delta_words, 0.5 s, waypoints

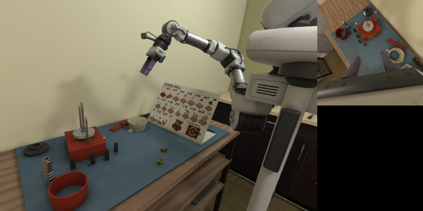R -60 80 752, -47 86 -17, -33 0 94, 57. Base. Camera 1362, 2 30 95, 100 -7 0

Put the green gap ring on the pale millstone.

R right 0 B500466501
